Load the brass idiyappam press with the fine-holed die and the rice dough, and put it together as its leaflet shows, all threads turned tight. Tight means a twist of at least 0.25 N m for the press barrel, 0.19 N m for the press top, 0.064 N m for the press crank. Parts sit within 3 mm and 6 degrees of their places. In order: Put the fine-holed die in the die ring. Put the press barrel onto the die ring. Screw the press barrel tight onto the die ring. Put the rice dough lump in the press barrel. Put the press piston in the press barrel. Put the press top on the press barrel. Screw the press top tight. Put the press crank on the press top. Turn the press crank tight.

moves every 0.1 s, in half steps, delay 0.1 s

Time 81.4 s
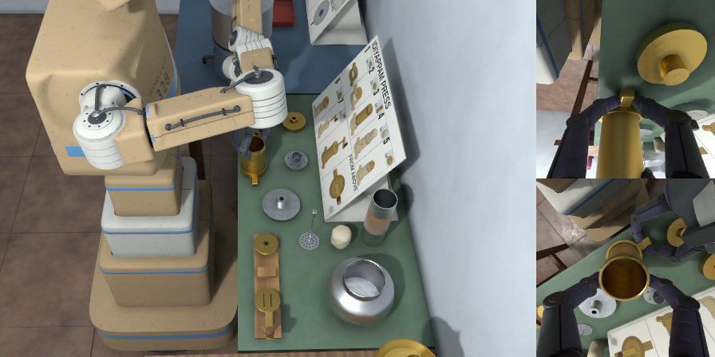C554 R503780476500600500553500585052t500464646i500532646e504687428 L500801489517586452594500533012t500515645i500487645e493717573

R497498502502530499500
R497498502502522499500i500474492
Li500534482
Rt500520496i500478494
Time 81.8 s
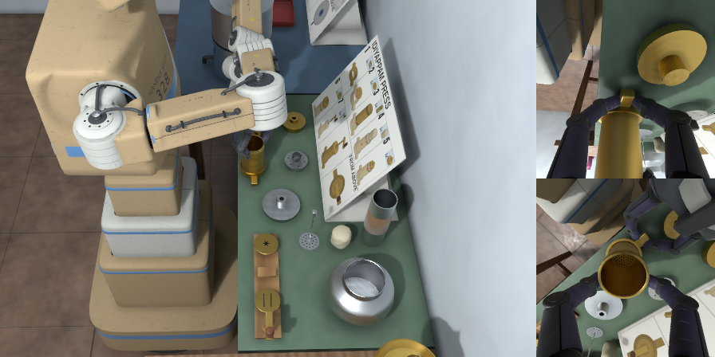C554 R504780475500600500564500577050t500464646i500530646e505688427 L500801489517586452594500533012t500515645i500487645e493717574

Rt500519496i500480494
R495498503501506502500t500517496i500482495
R495498503501526502500t500517497
R495500503502544499500i500483496
R495500503502532499500t500516497
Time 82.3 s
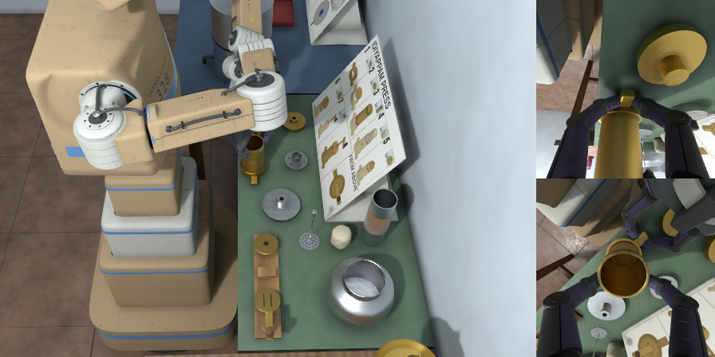C554 R504780475500600500570500571049t500464646i500530646e505688427 L500801489517586452594500533012t500515645i500487645e493717574

Rt500515497i500487497
Rt500512498i500491498
Rt500510499i500494499
R494502509504506499500t500507500i500497500
